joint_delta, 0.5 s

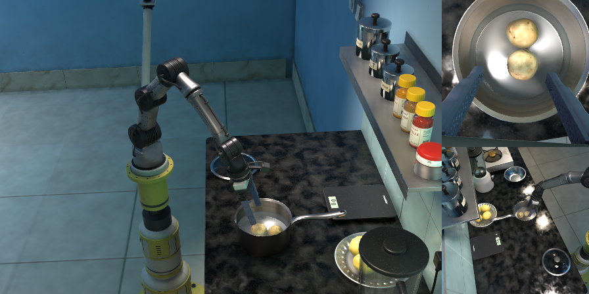R joints 47 21 15 95 16 35 135, 366 -336 103, 29 -7 -95, -24 -97 0, 80. Camera 290 -1647 1239, -1 83 -56, 100 -2 -5

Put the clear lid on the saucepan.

R455357501608542564375500
